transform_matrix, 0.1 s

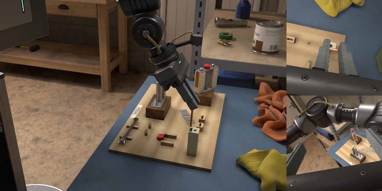R 398 -37 497, 36 90 -23, 91 -40 -15, 110. L 714 62 168, 55 14 -82, 23 -97 -1, 16. Base. Camera 963 -623 558, -44 77 -46, 87 50 1
right matrix: 0.223 0.906 0.360 0.398 0.156 -0.398 0.904 -0.037 0.962 -0.146 -0.231 0.497; gripper: 0.110
left matrix: 0.803 0.229 0.550 0.714 0.185 -0.973 0.137 0.062 0.567 -0.008 -0.824 0.168; gripper: 0.016
base: 0.000 0.000 0.000

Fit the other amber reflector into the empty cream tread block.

right matrix: 0.223 0.906 0.360 0.398 0.157 -0.398 0.904 -0.036 0.962 -0.145 -0.231 0.497
left matrix: 0.803 0.227 0.551 0.714 0.184 -0.974 0.134 0.063 0.567 -0.006 -0.823 0.159; gripper: 0.011
